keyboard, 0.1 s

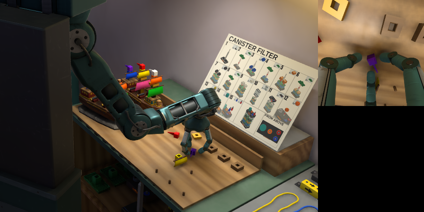R 176 868 1301, 0 100 -1, 33 -1 -94, 41, tips 0 -29 153, 25 14 153, -25 14 153. Base. Camera 1705, 3 48 88, 100 -6 0

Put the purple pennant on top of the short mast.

> f1 x7
